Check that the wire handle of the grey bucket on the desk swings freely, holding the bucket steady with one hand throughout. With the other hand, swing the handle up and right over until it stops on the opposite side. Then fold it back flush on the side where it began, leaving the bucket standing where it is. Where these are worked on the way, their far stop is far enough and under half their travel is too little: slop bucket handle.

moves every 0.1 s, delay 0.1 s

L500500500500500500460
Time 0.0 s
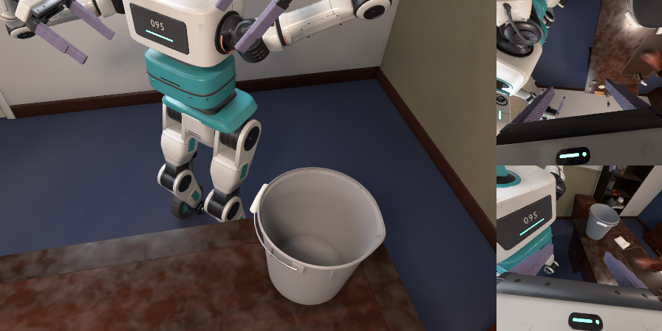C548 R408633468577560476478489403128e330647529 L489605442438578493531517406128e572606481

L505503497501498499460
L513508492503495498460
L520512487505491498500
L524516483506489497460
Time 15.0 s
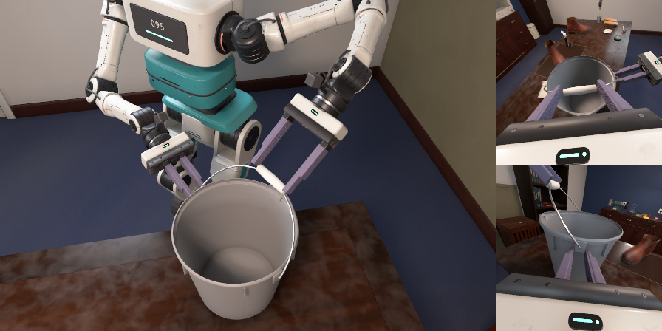C548 R471693397560528425422500438026e385693504 L512661386438561451438500579090e575613489

L515530513496500505500e505530520
L511530510497500504500e503527515
L508529507498500504500
L505526505498500504500
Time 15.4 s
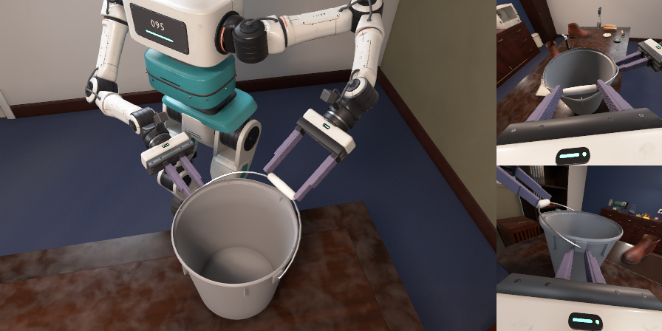C548 R471693397560528425422500438026e385693504 L518674391433552447438501578090e577626499

L503524503498500503500
L501521502498500503500
L500519501498500503500
L500516500499500502500
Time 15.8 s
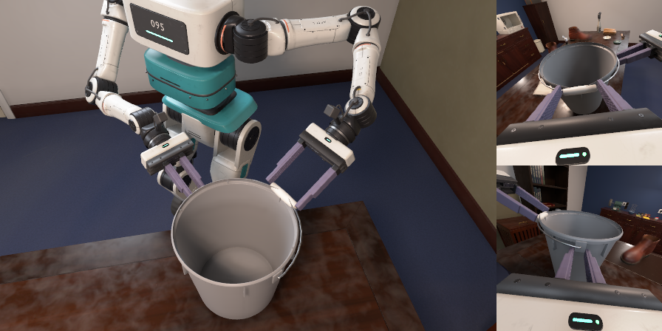C548 R471693397560528425422500438026e385693504 L519684392431546445438501578090e578636502

L500512499499500501500
L499507499
hold
hold
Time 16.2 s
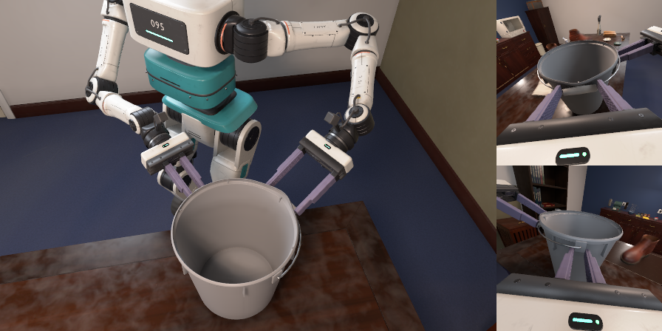C548 R471693397560528425422500438026e385694504 L519688392430543444438501578090e578641502

L500496500502500499500e500496498
L500489500503500498500
L499482500504500497500
L498478499504500497500
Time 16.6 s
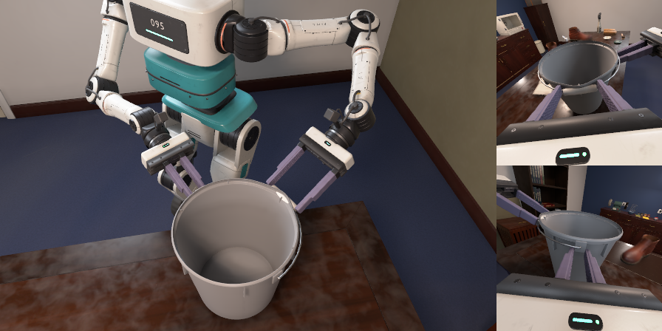C548 R471693397560528425422500438026e385693504 L519685392431547445438501578090e578638502

L496475497503500497500
L495474496503500497500
L492472494503500496500e498479490
L489470491504500496500
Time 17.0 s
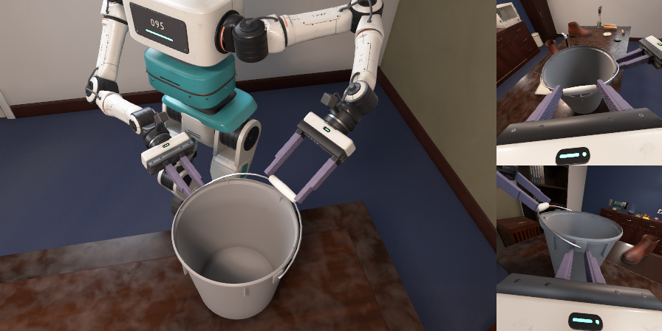C548 R471693397560528425422500438026e385693504 L518674391434554447438500578090e578626500

L486469488504500496500
L483469486504500495500
L479472483504500495500
L477474481504500495500
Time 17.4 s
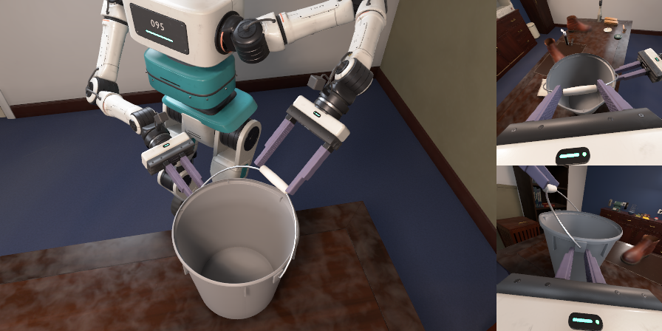C548 R471693397560528425422500438026e385694504 L511660386439563452438500578090e575614491

L475478479504500495500e490480465
L473481478504501495500
L471486476503501495500
L469489475503500495500
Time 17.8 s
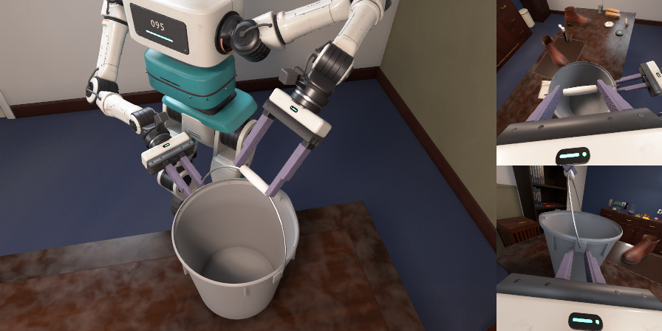C548 R471693397560528425422500438026e385694504 L499652376446572457438500578090e570603475

L469495475504500495500
L469499475504500495500
L470504475503500495500
L470509475503500495500
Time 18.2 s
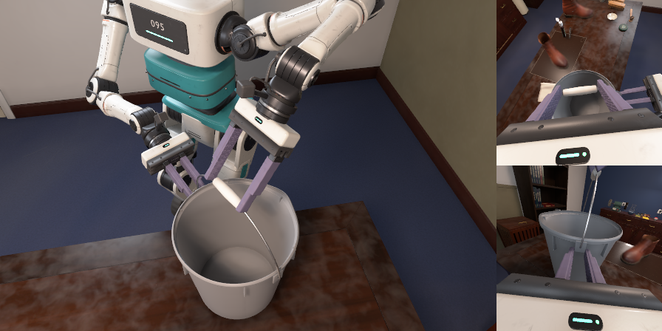C548 R471693397560528425422500438026e385694504 L486651366453580463438500578090e559596457

L471514476504500495500
L472518477504501495500
L474523479504501494500
L477527481504500494500
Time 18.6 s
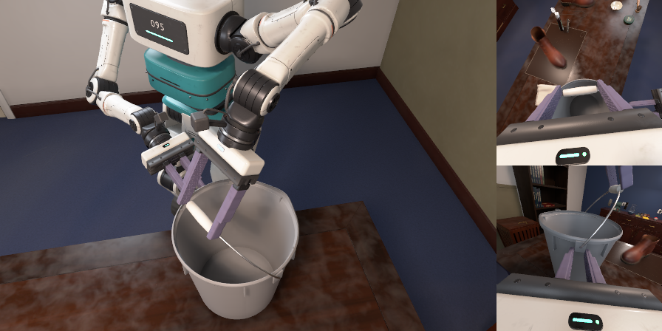C548 R471693397560528425422500438026e385694504 L473658355460586469438499578090e543591441

L480529484504500494500
L484530487503501495500
L487530490503501495500
L491529492503501495500
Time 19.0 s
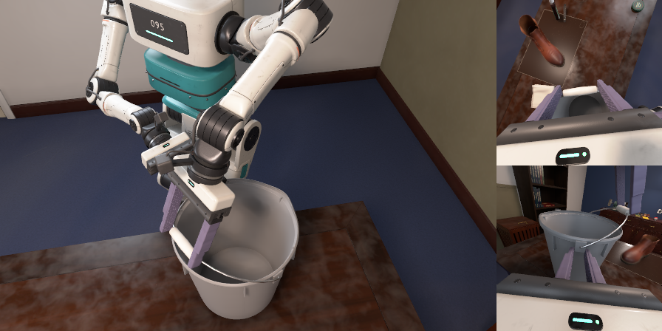C548 R471693397560528425422500438026e385694504 L464671349468591475438500578090e526592429

L494527495503500495500e483512486
L496525497503500496500e487511488
L498522498502501497500
L499519499502501497500
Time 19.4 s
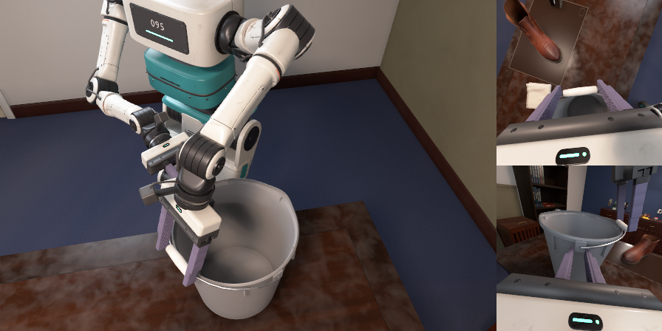C548 R471693397560528425422500438026e385694504 L462683347474594479437500578090e518598423

L500516500502501497500
L500513500
L500507500500501499500
hold
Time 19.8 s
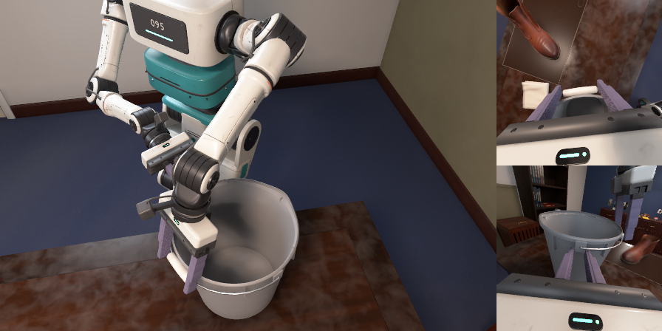C548 R471693397560528425422500438026e385693504 L461689346477596482438500578090e514600420

hold
L501500500500500500524
hold
hold
hold
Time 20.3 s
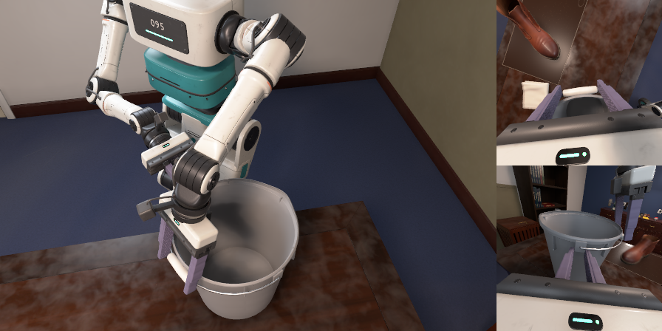C548 R471693397560528425422500438026e385693504 L461690346477596482438500578089e513601420

hold
hold
L501494501
L504484504500501499500
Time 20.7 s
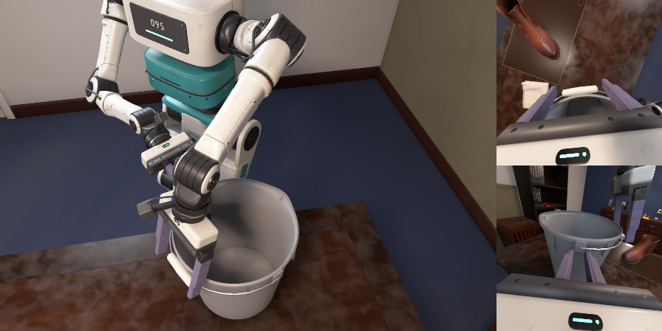C548 R471693397560528425422500438026e385693504 L462690346477596482438500578113e514601420

R500500500500500500522 L508475509500502499500
L512470514500504499500
L518470522500507498500
L522473531499511497500
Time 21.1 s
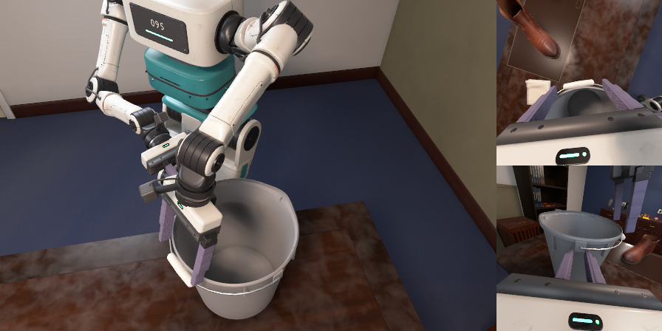C548 R471693397560528425422500438026e385693504 L465680350477596482440501580113e518595424

L525481537499515496460
L526490540499517495460e537495525
L526496541499517495460
L526498541500518495460
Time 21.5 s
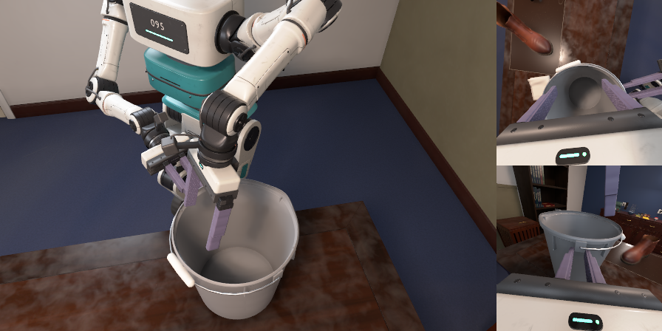C548 R471693397560528425422500438031e385693504 L476671365479596484459506591101e533589435

R497499504 L525498541500518495472
R491500511 L525497540499518495500
R486498518 L525497540499518494500
R482496523e479505516 L525497540499517494500
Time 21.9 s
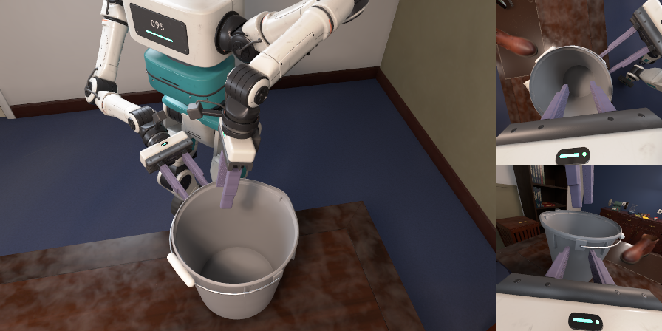C548 R469693399560528425422500438048e383695506 L487669383481597487485510598052e549591447

R480493524 L523499537500516495500
R481490523 L520502533500515495500
R484487520 L516507526500512496500
R487487516 L511513518500509497500
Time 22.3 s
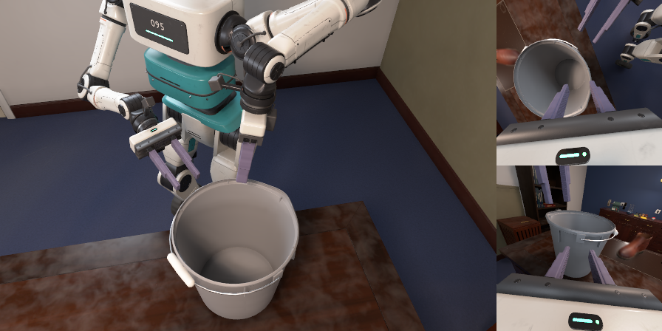C548 R461690410559528425422500438048e374697513 L497669399486598489511513599052e559593460

R492490510 L506514510500506498500
R497495504
hold
L500500500
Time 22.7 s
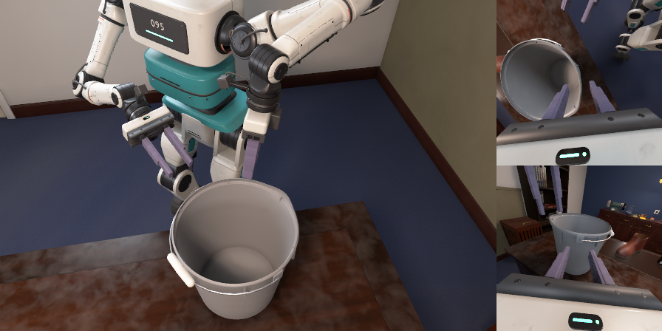C548 R457686415560528425422500438048e370697516 L500673404487599490520513597052e562595463

hold
L500506500
L498517499
L497525498500499500500
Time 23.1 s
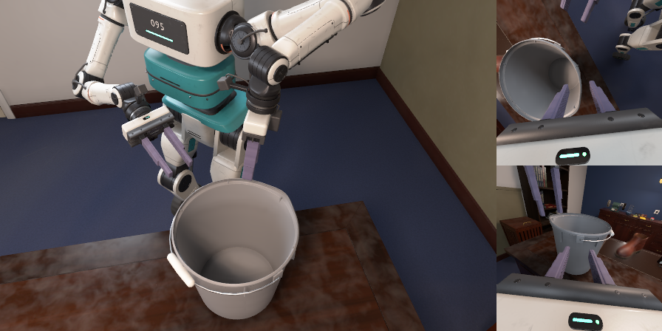C548 R457686415560528425422500438048e370696516 L500675404487599490520513597052e562595463

L497528497
L497525498
L497520498
L498514499
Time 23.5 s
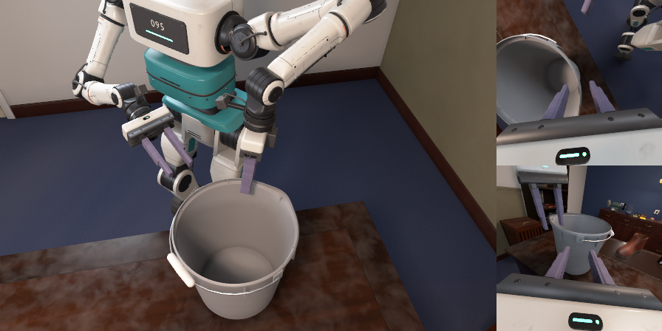C548 R457686414560528425422500438048e370696516 L499687403488599490519512597052e561597458

hold
hold
hold
L500500500500500500460
L500500499500500500460
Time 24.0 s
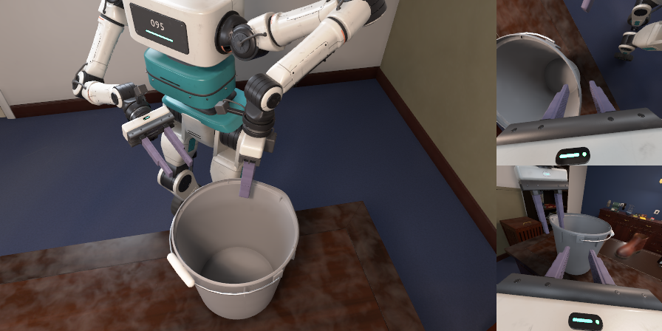C548 R457686414560528425422500438048e370696516 L498689403488599490519513597052e561598456

L500500500500500500460
L500500500
hold
L500500500500500500462
L500500500
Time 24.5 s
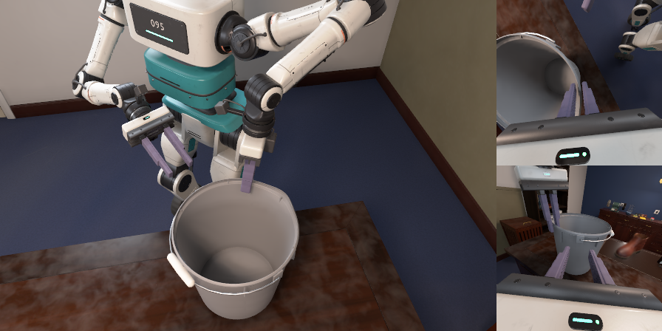C548 R457686414560528425422500438048e370696516 L498689403488599490519513597012e561598456

hold
hold
hold
hold
hold
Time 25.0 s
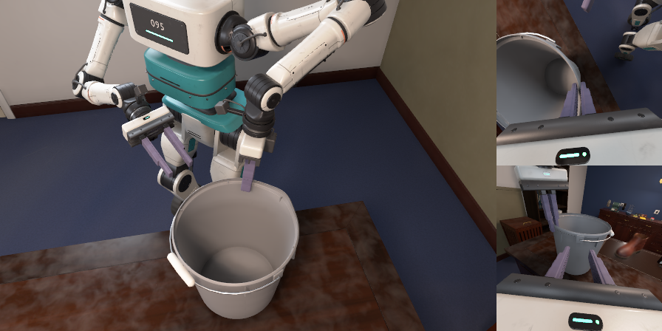C548 R457686414560528425422500438048e370696516 L498689403487599490519513597008e561598456

L504500500500501500500
L511500500500504500500
L517500500501506500500
L522500500501507500500
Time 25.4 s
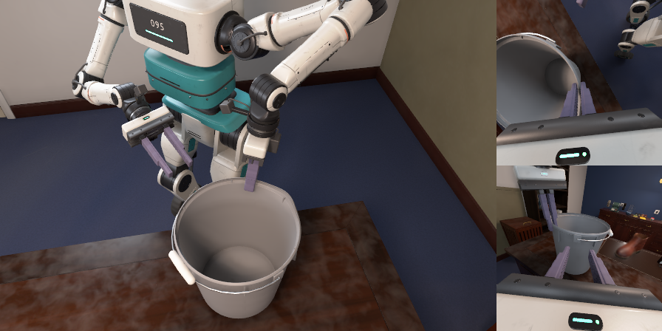C548 R457686415560528425422500438048e370696516 L501689403487599490524513596008e562598458

L526500500500509499500
L531499499500511499500
L535499498500512499500
L537500498500513499500
